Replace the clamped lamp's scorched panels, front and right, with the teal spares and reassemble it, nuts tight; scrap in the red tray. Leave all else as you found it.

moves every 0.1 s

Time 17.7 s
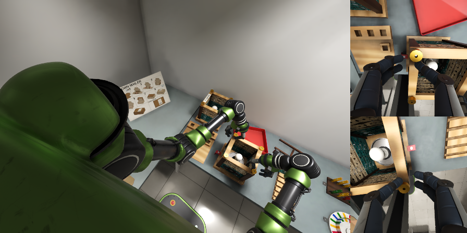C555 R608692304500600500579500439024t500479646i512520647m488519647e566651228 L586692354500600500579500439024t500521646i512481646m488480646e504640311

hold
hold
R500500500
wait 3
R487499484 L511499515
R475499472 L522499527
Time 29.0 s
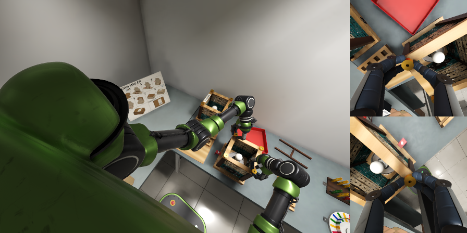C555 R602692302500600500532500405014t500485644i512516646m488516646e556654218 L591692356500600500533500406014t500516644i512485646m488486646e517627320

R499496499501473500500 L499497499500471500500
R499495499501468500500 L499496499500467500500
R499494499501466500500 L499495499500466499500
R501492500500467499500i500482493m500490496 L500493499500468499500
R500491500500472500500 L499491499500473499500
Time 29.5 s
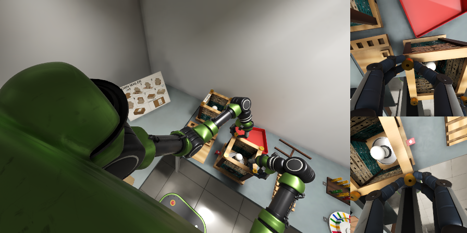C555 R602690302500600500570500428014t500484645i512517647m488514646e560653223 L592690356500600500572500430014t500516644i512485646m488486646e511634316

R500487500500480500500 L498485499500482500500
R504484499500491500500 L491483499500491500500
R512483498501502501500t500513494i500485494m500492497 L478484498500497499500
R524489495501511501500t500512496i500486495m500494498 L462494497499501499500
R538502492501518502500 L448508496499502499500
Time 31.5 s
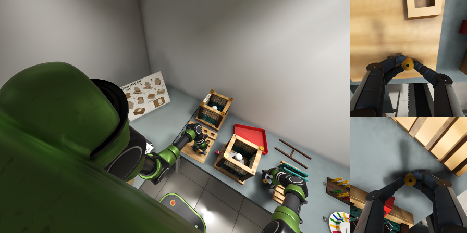C555 R640741300499600500515500401014t500485645i512517647m488515646e582644235 L539739348500600500575500434014t500516644i512485646m488486646e476653295

R499509500t500513495i500484494m500492497
Rt500511496i500485495m500493498
Rt500513495i500486495m500492497
Rt500516493i500483493m500490496
Rt500517492i500482492m500489495
R500499500500500500500i500483493
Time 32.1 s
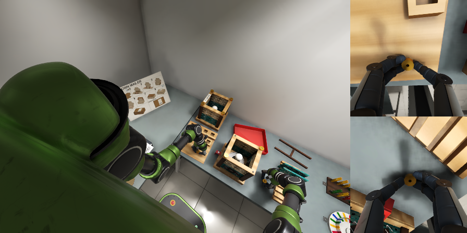C555 R640742300500600500515500401014t500484645i512517646m488515646e584643236 L539741348500600500575500434014t500516644i512485646m488486646e477653296

Rm500489496
Ri500482493
R499499499
hold
Rt500512495i500486495m500491497 Lt500488495i500511496m500511495
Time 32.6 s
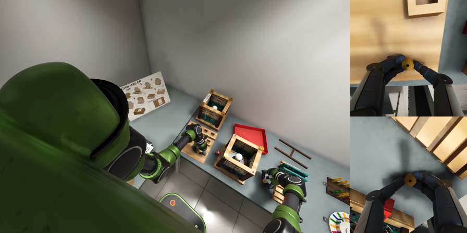C555 R640742300500600500515500401014t500485644i512517646m488515646e584643236 L539741348500600500575500434014t500516644i512485646m488486646e476653295

R498500499t500504499i500495499m500497499 Lt500496499i500504499m500504499
R497499499t500499500i500501500m500501500 L499499499t500501500i500499500m500499500
R497495499t500498500i500502500m500502500 L499494499t500502500i500498500m500498500
R498488499t500498500i500504500m500504500 L499487499t500502500i500496500m500497500
R499474500500499500500t500498500i500503500m500504500 L501474499500501500500t500503500i500496500m500497500
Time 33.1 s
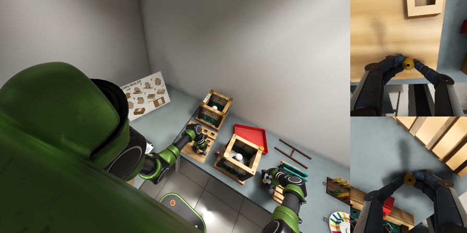C555 R640740300500600500515500401021t500481645i512520647m488518646e582644235 L539738348500600500575500434020t500520645i512482646m488483646e476653295

R498460503501497500500 L503462497m500497500
R496449508501494500500t500498500m500503500 L507451493499502499500t500501500i500497500m500496500
R495441514501492500500t500497500 L512443489499503499500t500501500
R494437519501490501500 L517439486499504499500i500498500m500497500
R493436523501488501500 L520438484499504499500
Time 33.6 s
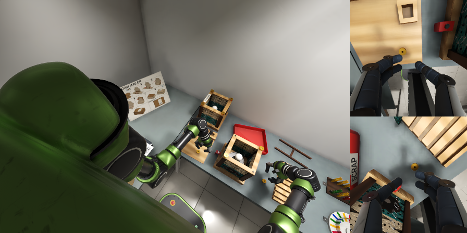C555 R638718305500600502525502403027t500478645i512522647m488521646e578647232 L543717345501600500572499431026t500522645i512478646m488479646e474654291

R492436525501487501500 L521438482499504499500t500501500
R490437527501486501500m500501501 L523439481499504499500
R489438529501486501500 L525440479499505500500
R486441531500486501500t500499500 L527443477499505500500
R483447536500485500500 L532449474499505500500
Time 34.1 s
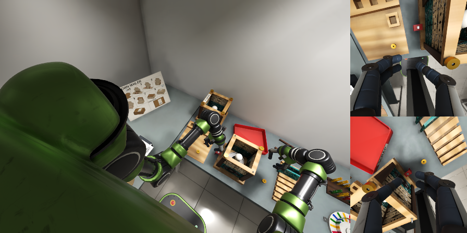C555 R634692317499600503543503410028t500477645i512522647m488522647e580644238 L554692336502600499568498427028t500523645i512478646m488478646e478653292

R478457541500484500500 L536459470499505500500
R474475544499484499500 L539476468500505501500
R473493542498485499500 L537494468501504501500
R478509532498488499500 L528510475502503501500
R486518520499492499500 L517520483
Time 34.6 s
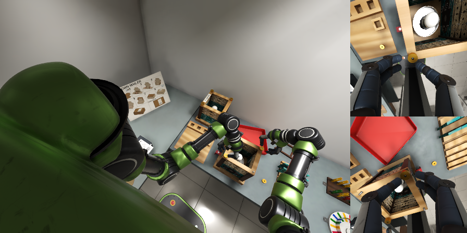C555 R624686334499600500561500421028t500477645i512522647m488522647e582637250 L568686324500600500563500423028t500523645i512478646m488478646e486651293

R492521509 L507522492
R496519502 L502519496
R498513500 L500512498
L499506499
hold
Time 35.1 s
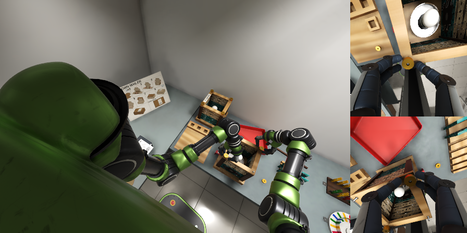C555 R623693335500600500563500422028t500477645i512522647m488522647e582636252 L570693323500600500563500422028t500523645i512478646m488478646e486652292

hold
hold
Rt500503501i500496500m500495500 Lt500497501i500504500m500504500
Rt500504501i500495500m500494500
Rt500504500i500495500m500499499 Lt500496500i500505500m500504500
Rt500506500i500495500m500499499 Lt500495500i500505500m500504500
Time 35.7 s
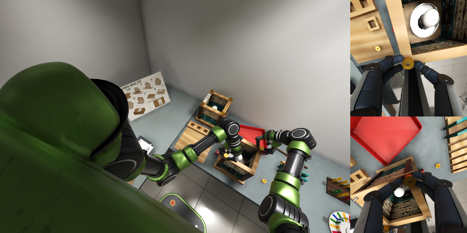C555 R623693335500600500563500422022t500480646i512518647m488521647e582636253 L570693323500600500563500422021t500520645i512481647m488482646e486652293

Rt500506500i500495500 Lt500495500i500499500m500504500
Rt500505500i500500499 Lt500495500i500499500m500504500
Rt500506500 Lt500501500m500504500
Rt500511495i500489496m500491497 Lt500498499i500502500m500501500
Rt500521489i500479493m500482494 Lt500487495i500510497m500509497
Rt500529482i500472488m500475489 Lt500475488i500519492m500517492
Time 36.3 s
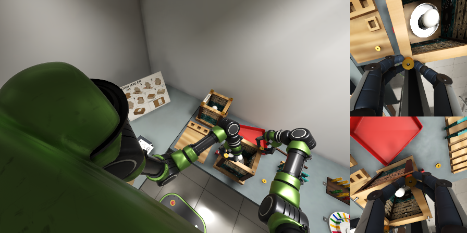C555 R623693335500600500563500422014t500486645i512516646m488518646e582636252 L570693323500600500563500422016t500518645i512483647m488486646e486652292

R499499498500498500500t500523488i500478491m500481493 L499500500500499500500t500469483i500523490m500522489
R499499499500490500500t500521489i500481492m500484494 L499500500500491500500i500522490
R499499498500482500500t500524487i500478491m500482493 L500499500500482500500
R499499498500475500500t500527485i500476489m500480492 L500499500500475500500
R499499498500472500500t500528484i500475489m500479491 L499499501500472500500
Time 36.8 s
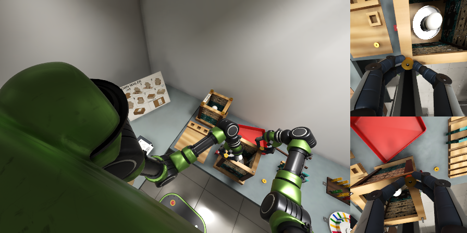C555 R623693335500600500574500433013t500486645i512515646m488517646e584634254 L570693323500600500574500433013t500515644i512484646m488487646e484652291

R499499499500471500500 L499499501500471500500
R500499499500471500500 L499499501500471500500
R500499499500471500500 L499499501500471500500
R500499499500473500500 L499499501501472499500
R500499499500480500500 L499499500501480499500
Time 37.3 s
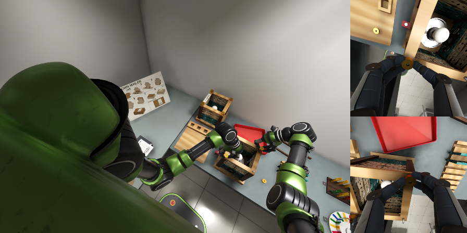C555 R623693335500600500595500468013t500486645i512514646m488517646e588627261 L570693324500600500595500468013t500515644i512484646m488487646e479653288

hold
R500499499 L499499500
hold
hold
R505498488t500522489i500482492m500484494 L494498511t500478490i500516494m500517493
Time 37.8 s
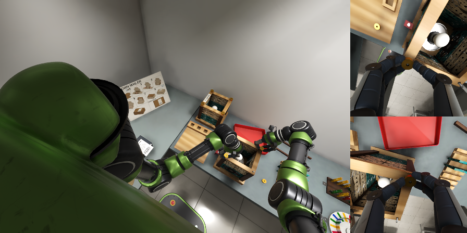C555 R623693335500600500597500478013t500486645i512515646m488517646e589626262 L570693323500600500597500477013t500515644i512484646m488487646e478654287

R507497479t500508497i500493498m500495498 L492497521t500492497i500506498m500506498
R497498478t500499500i500501500m500501500 L502497522t500500499i500499500m500499500
R484499483t500501499i500502500m500507502 L515498515t500499499i500492502m500499500
R482498505t500500499i500503500m500508502 L517498492m500497500
R489498522m500503501 L509499475500500500500i500496501
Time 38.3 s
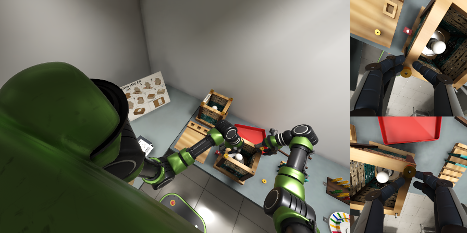C555 R621692330501600500597499477020t500483645i512522648m488518646e585631257 L573692329500600500597500477019t500517644i512484646m488479648e482653289

R499499533i500495498 L499499464m500505498
R506499535i500489497m500499500 L491500463m500513497
R516498522i500487497 L482499477m500516496
R522498504i500494499m500488497 L476499495i500512497m500508498
R517498480i500499500m500489497 L482499518i500512497m500501500
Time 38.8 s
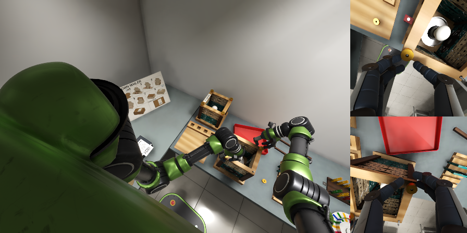C555 R625692340500600500597500478019t500482645i512516646m488520646e592618267 L569692319500600500597500477018t500518644i512479647m488486645e475654285

R505498464t500498500i500503500m500497499 L493499533t500501500i500504499m500496501
R487499463i500503501m500501501 L510499534t500501500i500499500m500495501
R475501471m500503501 L522500525t500493499
R475499494t500508499 L523500503t500491498i500498501
R483499516t500503500i500501500 L515499483t500497500
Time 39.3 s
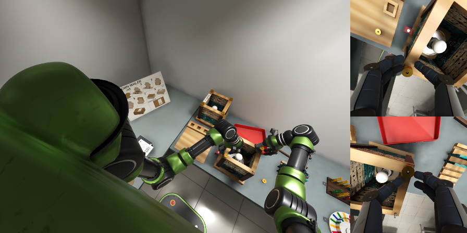C555 R621692330500600500597500477023t500479645i512520647m488519646e585632257 L572692329500600500597500477022t500520645i512482646m488480646e481653290

R495499530t500501500 L502499469t500500499i500499501m500501500
R504499538t500499500i500493498 L494500462t500501500
R513499527i500488497 L485499472m500512497
R521498512 L476500486i500508498m500509498
R519498488i500498500m500489498 L478499509i500511497m500502500
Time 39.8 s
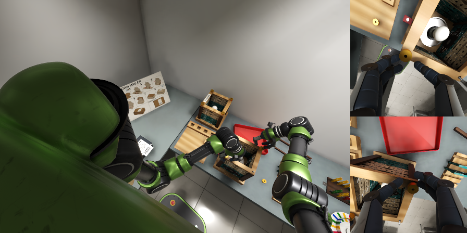C555 R624692340500600500597500477024t500480645i512519646m488523647e591619267 L569692318500600500597500477024t500520645i512477647m488482646e476654285

R510498469i500501501m500495499 L488499528
R495499461m500499500 L503499535t500501501i500501500m500498501
R479500468 L519499530
R474500485t500508498 L524500514t500491498m500499500
R479499509t500505499m500501500 L519499491
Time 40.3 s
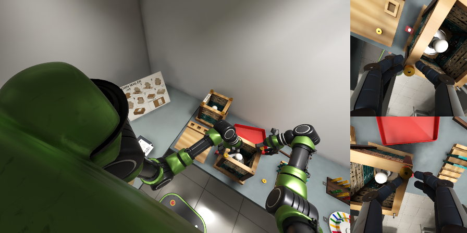C555 R622692330500600500597500477024t500478645i512519647m488519646e586631257 L571692329500600500597500477024t500522646i512481646m488481647e481653290

R490499525t500501500 L507499474t500499500i500499500
R501499535i500496499 L497499464
R508499533i500490497 L489500465t500501500m500511498
R518497519i500490497 L479500479m500511497
R522498498i500497499m500490498 L475499500i500511498m500504499
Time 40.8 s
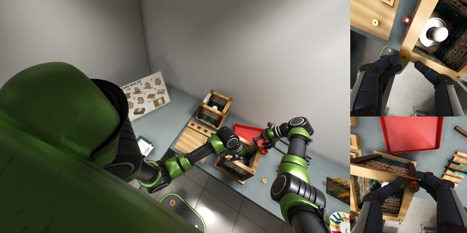C555 R623692340500600500597500478026t500480645i512519646m488525647e590620267 L570692318500600500597500477026t500521645i512474648m488481646e477654285

R515498476m500492498 L483499523i500509498m500501500
R502499462i500501501m500498500 L496499535i500503499m500499500
R484499465i500501501 L514499532i500499500m500499500
R474501476 L524500521t500492499
R476499500t500507498m500501500 L522499498t500492499
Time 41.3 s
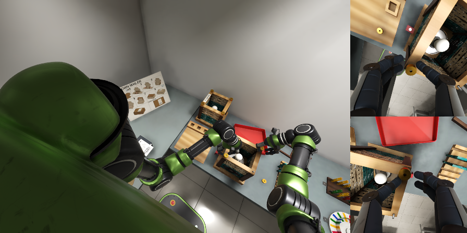C555 R623692330500600501597500477025t500478646i512520647m488519647e587630257 L570692329500600500597500477025t500523646i512481646m488481646e480653289

R485499519t500502500 L512499480t500498499
R497499532 L500499467
R505499536i500492498 L492500462t500501500
R515498524i500488497m500499500 L483499474m500512498
R522498507i500494499m500490499 L475500491i500510498
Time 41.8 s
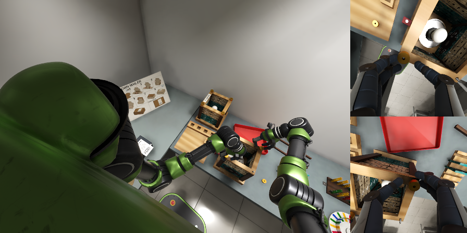C555 R623692340500600500597500477027t500479646i512520646m488527648e590621266 L571692319500600500597500477028t500521645i512472648m488479646e478654286

R518499483i500499500m500490498 L480499515i500511498m500501500
R507498465i500501500m500496499 L491499533i500504499
R490499462m500500499 L508499535i500501500
R476500471i500501500m500501500 L522499527i500499500
R475499492t500508498 L524500506t500491498
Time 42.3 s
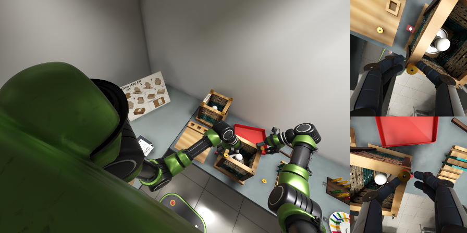C555 R624692330500600500597500477025t500477646i512519646m488519646e587630258 L569692328500600500597500477025t500524646i512481646m488481646e479653289

R482499514t500503499 L516499484t500496499
R494499529 L503499470t500499500
R502499537t500499500 L494500462
R511499529i500489498 L486499470m500511498
R520498513 L476500485i500507499m500510498
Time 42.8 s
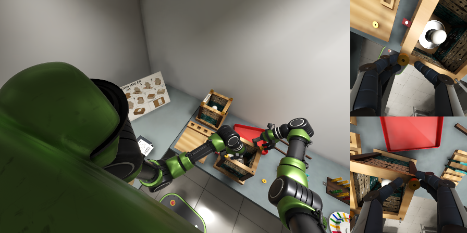C555 R622692339500600500597500477029t500479646i512521647m488528648e589622266 L571692320500600500597500477028t500521645i512472648m488479647e478654286

R522498498i500498500m500489498 L476499499i500511498m500503499
R517498493i500501500 L482499504i500506499m500499500
Rm500499500 L491499501i500501500
hold
hold
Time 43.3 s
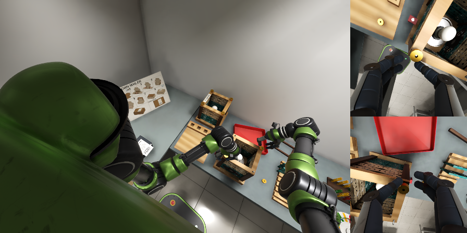C555 R628692339500600500597500478023t500479646i512520646m488519646e594616268 L565692320500600500597500477023t500521645i512481646m488480646e473655284

hold
R495499483 L503500516
R490499467 L507500532
R481500464500501500500 L517499535501501500500
R472501473499503500500t500506499 L525499525501502501500
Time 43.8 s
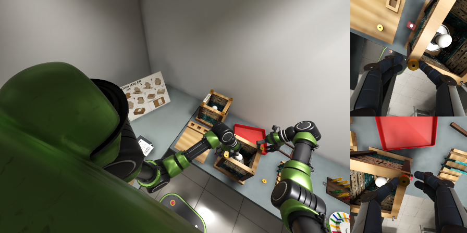C555 R625692332500600500597500477030t500473647i512520646m488519647e589627260 L568692327500600500597500477030t500527647i512481647m488480646e478654287

R475499497500504500500t500508498 L523499501500503500500t500492498
R484499518500504500500t500503499 L513499481500504500500t500497499
R498499531500504500500 L499499468500504500500t500499500
R506499537500504501500t500499500i500492499 L490500462500505500500t500501500m500508498
R516499524500504501500i500488498 L482499474500505499500m500512498
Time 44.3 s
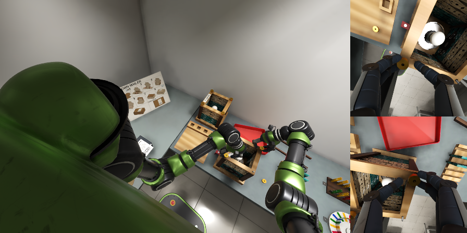C555 R621692335500600499596499472029t500480645i512527648m488524648e587626262 L573692323499600501596501472028t500520645i512477647m488473648e480653288

R523498507501504500500i500494499m500491498 L474500491499505499500
R518499482501505500500i500499500m500489498 L481500516500504499500i500510498m500501500
R504498463501505500500m500495499 L495500534500504500500i500505499
R484499463500505500500m500499500 L513499533500504500500i500501499
R471500475499505500500i500501500m500501500 L526499523501504501500i500499500
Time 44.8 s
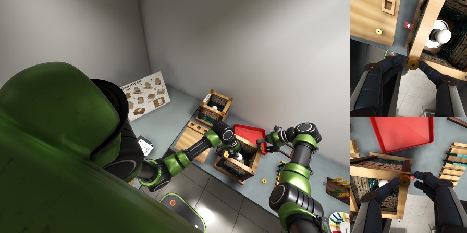C555 R625692332500600501594501465028t500473646i512519647m488518646e588629258 L568692326501600500594500465029t500527646i512481646m488481646e479653288

R474499498500505500500t500507499 L523500501500505501500t500492498
R486499519500504500500t500503500 L512499481500505500500t500497499
R501499530500504500500t500501500 L496499469500505500500t500499500
R511498536500504500500i500493498 L486500463500505499500
R518499523500504500500i500488498 L479499475500504499500m500511498
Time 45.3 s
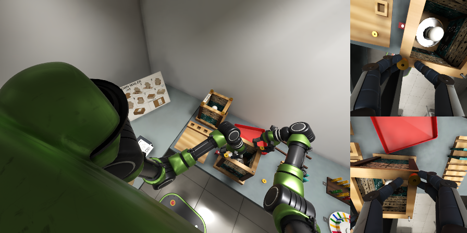C555 R621692337500600499591500458030t500479645i512525647m488528648e586629260 L572691322500600501591501458029t500521645i512473648m488475648e481653289

R524498507501504500500 L473500492499504500500i500507498m500508498
R516499482501505500500i500498500m500489498 L482499517499504500500i500510498m500502500
R500498463501505500500i500501500 L499499535500505500500i500505499m500499500
R481499464500505500500m500499500 L518499532500505500500i500501500
R469500478499505500500 L529499520501505500500
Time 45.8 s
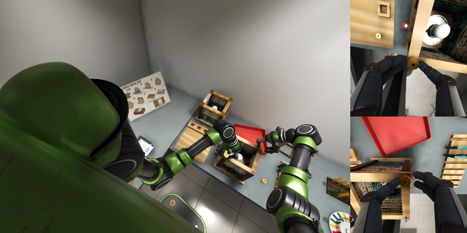C555 R625691332499600501588501452028t500474647i512519646m488519647e586632256 L569691326500600500588500452029t500527647i512481646m488481646e481653290

R475500502500505499500t500506499 L523500498500504500500t500492498
R488499521500504500500 L509499480500504500500t500497499
R505499530500504500500 L492499470500505500500t500499500
R515498533500504500500 L481500465500505500500t500501500m500507499
R521498520500504500500t500499500i500488498 L476500477500505499500m500511498
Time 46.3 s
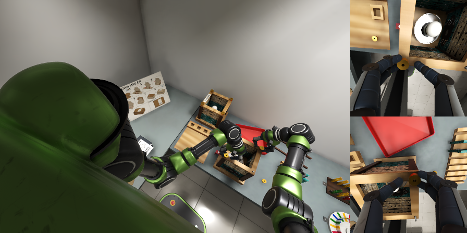C555 R622692337500600499584500446029t500480646i512524647m488528648e585630258 L572691321500600501584501446029t500520645i512473648m488476647e483653289

R525498502501504500500i500492498m500491498 L473500496499504500500m500508499
R514499480501505500500i500498500m500489497 L485500519499504500500i500509498m500502499
R495499463501505500500i500501500m500495499 L504499535500504500500m500499500
R476500468500505500500m500499500 L522499530500505500500i500501500
R467500484499505500500t500503499 L531499515501505500500t500495500
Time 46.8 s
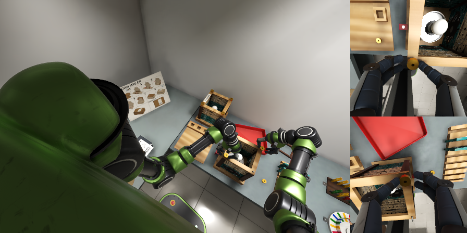C555 R624691332500600501581501441028t500474647i512519646m488519646e584634253 L569691327500600500580500441029t500527646i512481646m488481646e483652291

R475500506499505500500m500501500 L523500494500505500500t500493499
R492499522500504500500 L506499478500505500500
R509499528500504500500i500499500 L488499471500504500500t500499500
R520498530501504500500i500492499 L476500468500504500500t500501500m500507499
R523498516501504500500i500488498 L473499481500504500500t500501500m500511498
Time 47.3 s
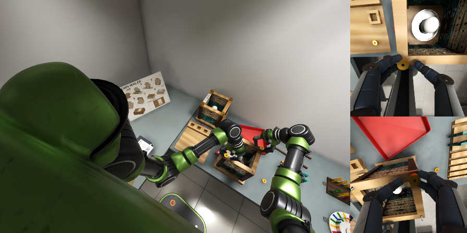C555 R621692336500600499577500436030t500479645i512528648m488524647e584632257 L572691322500600500577500436028t500520645i512478647m488472648e484652290

R525498499501504500500 L472500500499505500500m500508498
R511499477500505500500i500498499m500489498 L488499522500505500500i500509498m500502499
R490499464500505500500i500501500m500495499 L509500534500505500500i500504499m500499500
R472500471500505500500m500499500 L526499526500505500500i500501500
R465500488500505500500 L533499510501504500500t500495499
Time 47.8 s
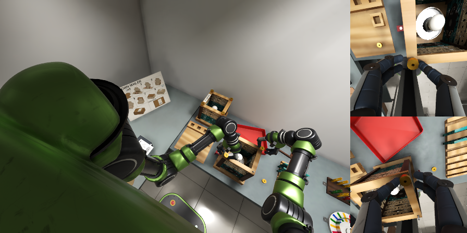C555 R624691332500600500572501430027t500475646i512519646m488519646e583636251 L569691327500600500571500430029t500527646i512481646m488481646e485652293

R476500509500505500500 L522500490500504500500t500492498i500499500
R495499523500505500500 L503499477500505500500t500497500
R513499527500504500500 L484499473500505500500
R524499527500504500500 L473500472500505500500t500501500m500507498
R523499514500504500500i500488498 L475500484500504499500t500501500m500511498
